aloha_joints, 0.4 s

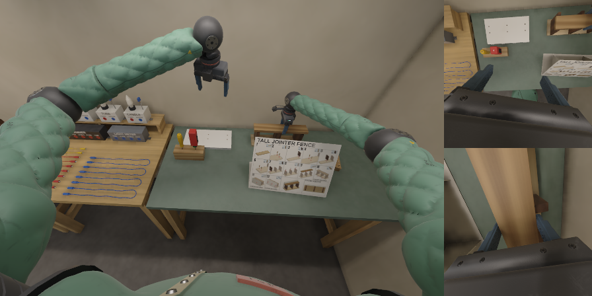R joints 68 31 -80 54 76 -77 -67, 992 -334 149, 0 0 -100, 100 1 0, 70. L joints 79 35 -68 111 -108 103 53, 768 84 522, 26 0 -97, -26 -96 -7, 100. Torso joints 903. Base. Camera 146 5 861, 67 4 -74, 7 -100 0
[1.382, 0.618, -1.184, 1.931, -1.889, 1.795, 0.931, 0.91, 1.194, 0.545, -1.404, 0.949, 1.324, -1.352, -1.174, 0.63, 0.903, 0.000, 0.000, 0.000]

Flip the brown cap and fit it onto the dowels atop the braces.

[1.382, 0.617, -1.184, 1.928, -1.889, 1.795, 0.929, 0.91, 1.186, 0.542, -1.403, 0.939, 1.319, -1.336, -1.179, 0.76, 0.902, 0.000, 0.000, 0.000]
